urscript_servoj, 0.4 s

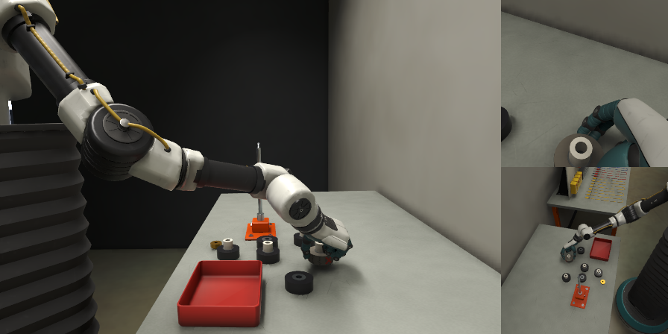R joints 12 35 58 56 -32 17, 492 -513 35, 31 40 -86, 79 -61 0, 52, tips 15 14 125, 24 80 126, 6 80 125, -10 42 56, -22 42 51. Torso joints 462. Base. Camera -146 -886 344, 73 67 -14, 67 -74 -3
servoj([0.2124, 0.6164, 1.0132, 0.9706, -0.5590, 0.2985])
rq_move(118)
set_thumb([0.015, 0.014, 0.125])
set_index([0.024, 0.080, 0.126])
set_middle([0.006, 0.080, 0.125])
set_ring([-0.010, 0.042, 0.056])
set_little([-0.022, 0.042, 0.051])
set_torso([0.462])
set_base([0.000, 0.000, 0.0000])

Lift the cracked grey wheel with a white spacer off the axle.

servoj([0.2536, 0.5934, 0.9253, 1.0092, -0.5338, 0.2113])
rq_move(112)
set_thumb([0.015, 0.011, 0.125])
set_index([0.024, 0.083, 0.126])
set_middle([0.006, 0.083, 0.125])
set_ring([-0.010, 0.041, 0.056])
set_base([0.000, 0.000, 0.0006])
